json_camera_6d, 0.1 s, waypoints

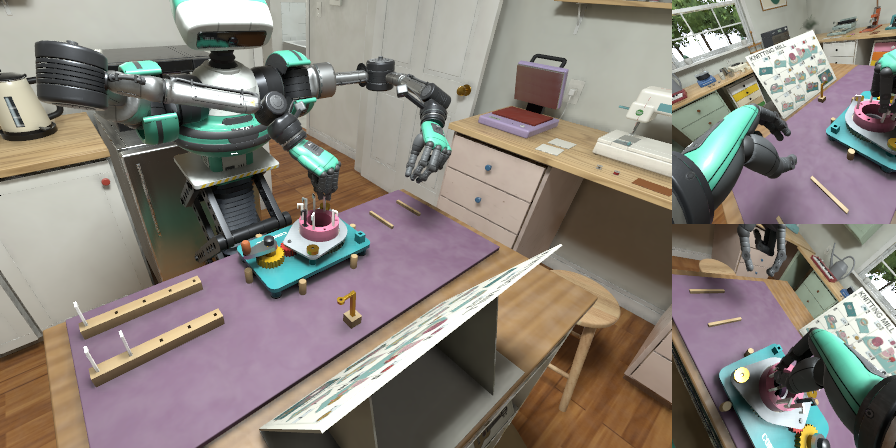R -25 -67 811, 4 82 57, 94 17 -31, 0, tips 15 37 125, 17 53 126, 6 45 64, -10 42 57, -22 42 52. L 189 -122 856, -41 88 25, -22 -36 90, 31, tips 15 -24 124, 23 -69 125, 6 -70 125, -10 -40 66, -22 -39 60. Base. Camera 558, 4 -82 -57
{"right": {"position": [-0.025, -0.067, 0.811], "rotation": [0.350, -0.547, 0.760, 0.936, 0.173, -0.307], "gripper": 0.000, "thumb": [0.015, 0.037, 0.125], "index": [0.017, 0.053, 0.126], "middle": [0.006, 0.045, 0.064], "ring": [-0.010, 0.042, 0.057], "little": [-0.022, 0.042, 0.052]}, "left": {"position": [0.189, -0.122, 0.856], "rotation": [-0.887, -0.310, -0.342, -0.222, -0.364, 0.905], "gripper": 0.031, "thumb": [0.015, -0.024, 0.124], "index": [0.023, -0.069, 0.125], "middle": [0.006, -0.070, 0.125], "ring": [-0.010, -0.040, 0.066], "little": [-0.022, -0.039, 0.060]}, "base": [0.000, 0.000, 0.000]}

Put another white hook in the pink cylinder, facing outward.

{"right": {"position": [-0.025, -0.066, 0.811], "rotation": [0.350, -0.547, 0.761, 0.936, 0.174, -0.306], "gripper": 0.003, "thumb": [0.015, 0.032, 0.124], "index": [0.016, 0.060, 0.126], "middle": [0.006, 0.044, 0.066], "ring": [-0.010, 0.040, 0.058], "little": [-0.021, 0.042, 0.052]}, "left": {"position": [0.189, -0.122, 0.855], "rotation": [-0.887, -0.310, -0.342, -0.222, -0.364, 0.905], "gripper": 0.031, "thumb": [0.015, -0.024, 0.124], "index": [0.023, -0.070, 0.125], "middle": [0.006, -0.070, 0.125], "ring": [-0.010, -0.041, 0.066], "little": [-0.021, -0.039, 0.060]}, "base": [0.000, 0.000, 0.000]}
